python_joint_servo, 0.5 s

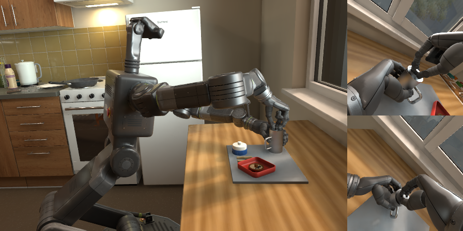R joints 126 64 -114 110 -114 68 -114, 549 -332 118, 0 0 -100, 97 -26 0, 4, tips 16 37 124, 24 55 125, 6 58 126, -10 42 56, -22 42 51. L joints 73 -15 -71 45 109 -21 19, 553 -335 61, -36 -88 -30, -93 38 -1, 44, tips 16 -16 124, 22 -74 125, 4 -75 125, -12 -75 121, -28 -70 110. Torso joints 166. Base. Camera -184 -1141 474, 34 90 -27, 93 -37 -7
right.servo_j([2.206, 1.123, -1.990, 1.928, -1.985, 1.189, -1.982])
right.gripper.move(0.004)
right.move_thumb(0.016, 0.037, 0.124)
right.move_index(0.024, 0.055, 0.125)
right.move_middle(0.006, 0.058, 0.126)
right.move_ring(-0.010, 0.042, 0.056)
right.move_little(-0.022, 0.042, 0.051)
left.servo_j([1.266, -0.256, -1.237, 0.782, 1.907, -0.369, 0.340])
left.gripper.move(0.044)
left.move_thumb(0.016, -0.016, 0.124)
left.move_index(0.022, -0.074, 0.125)
left.move_middle(0.004, -0.075, 0.125)
left.move_ring(-0.012, -0.075, 0.121)
left.move_little(-0.028, -0.070, 0.110)
torso.move(0.166)
base.move(0.000, 0.000, 0.000)

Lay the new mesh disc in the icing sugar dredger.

right.servo_j([2.228, 1.129, -1.972, 1.926, -1.949, 1.204, -2.027])
right.gripper.move(0.026)
right.move_thumb(0.016, 0.025, 0.124)
right.move_index(0.024, 0.069, 0.125)
right.move_middle(0.006, 0.070, 0.126)
right.move_ring(-0.010, 0.041, 0.060)
right.move_little(-0.021, 0.040, 0.054)
left.servo_j([1.265, -0.256, -1.240, 0.777, 1.907, -0.372, 0.343])
left.gripper.move(0.029)
left.move_thumb(0.019, -0.063, 0.107)
left.move_index(0.020, -0.046, 0.116)
left.move_middle(0.005, -0.059, 0.120)
left.move_ring(-0.013, -0.068, 0.120)
left.move_little(-0.027, -0.070, 0.110)
